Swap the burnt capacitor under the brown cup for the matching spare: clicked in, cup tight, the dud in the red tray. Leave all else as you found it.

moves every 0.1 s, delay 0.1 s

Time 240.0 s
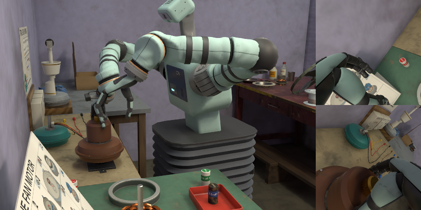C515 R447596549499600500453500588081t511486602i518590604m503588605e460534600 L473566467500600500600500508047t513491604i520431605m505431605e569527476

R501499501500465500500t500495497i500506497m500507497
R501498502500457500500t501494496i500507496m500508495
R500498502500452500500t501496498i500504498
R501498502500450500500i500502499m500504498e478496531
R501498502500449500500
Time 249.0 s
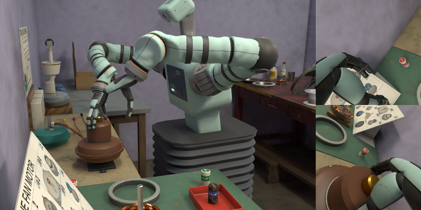C515 R447597549500600500471500404081t512492604i518590604m504588604e436538643 L473566468500600500600500508047t513491604i520431605m505431605e570527476

R501500501501525500500t501523503i499482504m500494501
R501500501501535500500t502515503i499487503m500497500e506494478
R501500501500544500500t502511503i499490503m500499501
R500500501500549500500t502508502i499492502
R500500501500551501500t501506502i499494502m500501500
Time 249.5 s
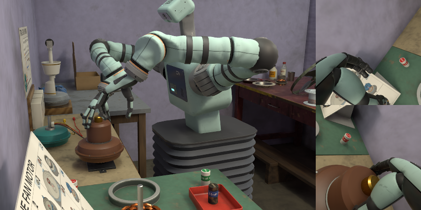C515 R447597549500600501426501433081t512490603i518590604m503589605e439535633 L473566467500600500600500508047t513491604i520431605m505431605e569527476

R501500501500552501500t501512503i499491503m500499500
R501499501500552501500t501520504i499488503m500497500
R500500502501552501500t501524504i499484504m500494500e524503461
R500500502501552501500t501522504i499485504
R500500502500551501500t501520504i499487504m500496501
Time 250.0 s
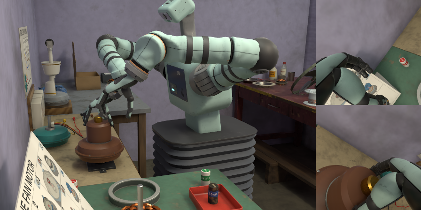C515 R447597549500600500403500524081t513489603i517589604m503588605e450530612 L473566467500600500600500508047t513491604i520431605m505431605e569527476

R500500502500547501500t501519504m500497501
R500500502500540501500t501513503i500491502m500499500
R501500502500529500500t501505502i500497501
R501500501500518500500t501501500i500501499m500501499
R501500501500504500500t501500500i500502499m500502500
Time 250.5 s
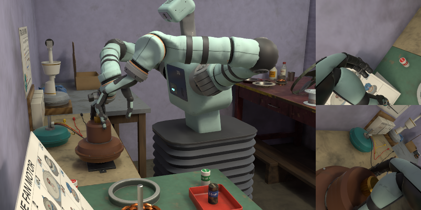C515 R447597549500600501449499586081t512488603i518589604m503587605e459534600 L473566467500600500600500508047t513491604i520431605m505431605e569527476

R501500502499490500500t501499499i500503499m500503500e494502505
R501499502499477500500t500499499i500504498m500503500
R500499501500468500500t499495497i500509495m500507497
R500498501500460500500t499494496i501509494m500508496
R501498502500455500500t500496497i501506495e482494523
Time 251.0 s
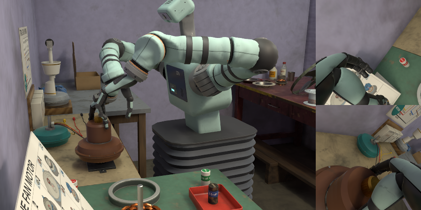C515 R447597549500600501429499570081t513485601i517592603m503592604e457533603 L473566467500600500600500508047t513491604i520431605m505431605e569527476

R501498502500454500500t500499499i501502498
R501499502500453499500t501500500
R500499501500453499500t502500501
R500498501499454499500t500500501e478507536
R500498501499453499500
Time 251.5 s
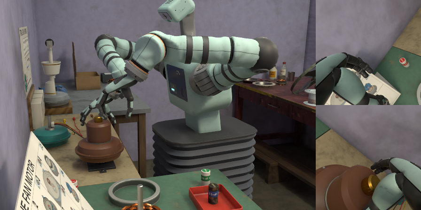C515 R447597549499600501401500488081t513481599i518597600m503598601e446530619 L473566467500600500600500508047t513491604i520431605m505431605e569527476

R500499502500453500500t499500500
R500499502500453500500
R500499502500454499500e487519532
R499498501499459499500
R499498501499465499500t500503502i500497502m500496502
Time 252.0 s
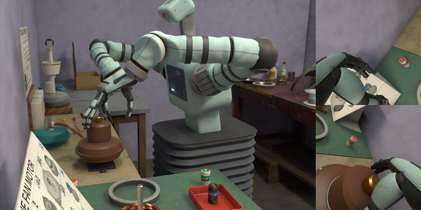C515 R447597549499600501449501414081t513481599i518597600m503598601e437536639 L473566468499600500600500508047t513491604i520431605m505431605e570527476

R499499501500474499500t500505503i500495503m500494503
R499500500500484499500i500495503
R500499501499492499500t500508503i500494503m500495503
Rt500505502m500498501
Rt500512504i500494502m500497501
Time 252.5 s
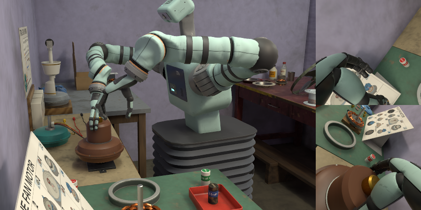C515 R447597549499600500491500400081t513486602i518592603m503592604e435540644 L473566467500600500600500508047t513491604i520431605m505431605e570527476

Rt500525504i499485503m500493500
Rt501538503i499476504m500488501
Rt501537502
R500499500500504500500t501531503i499480504m501490501
R500499500500510500500t501527503i499483504m501492501
R501500501500520500500t501524503i499485504m500493501
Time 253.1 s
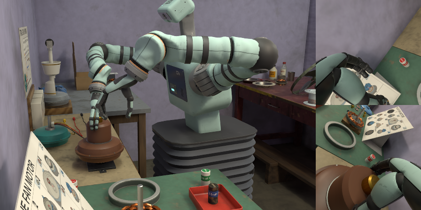C515 R447597549500600500488500401081t512492604i518590603m503589605e436540644 L473566468500600500600500508047t513491604i520431605m505431605e569527476

R501500501500531500500t501522504i499486504m500494501
R500500501500538500500t501520504
R500500501500540501500t501519504i499486504m500494501e507493476
R500500501500540501500t500519504m500495501
R500500501500541500500i498487503
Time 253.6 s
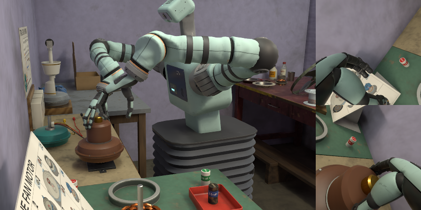C515 R447597549500600500430500429081t513490603i519591604m503589605e439534633 L473566467500600500600500508047t513491604i520431605m505431605e569527476

R500500501500538500500t500519504i498488503m500496500
R500500501500532501500
R500500501500529501500t500519504i499489503
R500500502500528500500
R500500502501528500500
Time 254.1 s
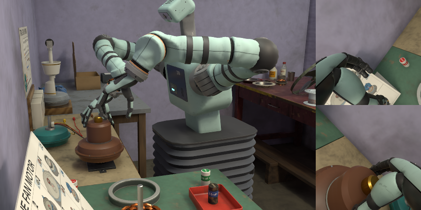C515 R447597549500600500402500480081t513489603i518590604m503588605e445530621 L473566467500600500600500508047t513491604i520431605m505431605e569527476

R500500502501528500500t500518504
R500500502500528501500
R499500502500528501500e512505481
R500500502500528500500
R500500502500528500500t504519505i498491503m500497501
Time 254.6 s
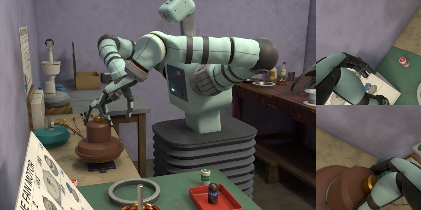C515 R447597549499600500405499532081t510489603i519589604m504588605e452530610 L473566467500600500600500508047t513491604i520431605m505431605e569527476

R500500503500524500500
R500500503500516500500t507519505
R500500502500512500500t512518505i496489503
R500499502500498500500t514518505i495489503
Rt516518505m499496501
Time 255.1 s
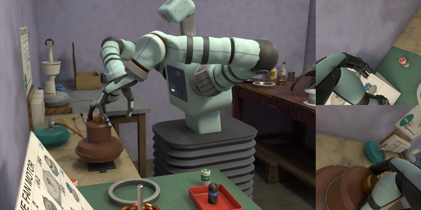C515 R447597549499600500423499564081t505490602i521590604m504589605e456532604 L473566467499600500600501508047t513491604i520431605m505431605e569528476

hold
R499499501
Rt513518504i495490502m500498500
R500499501500500500500
hold
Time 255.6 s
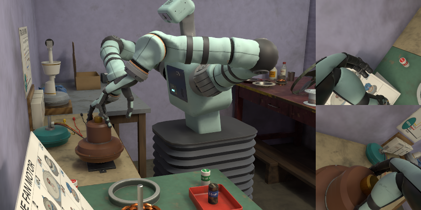C515 R447597549499600500418499558081t510490603i519590604m503588605e455531605 L473566467499600500600500508047t513491604i520431605m505431605e569528476

hold
Rt513518504i496489503m500496501
Rt511515503i498491502m500497500
R499499501500501500500t504506502i499496501m500499500
R499499501500500500500t499500500i500500499m500501500
Rt500499500i500501499
R499497501t500499500i500502499m500502500
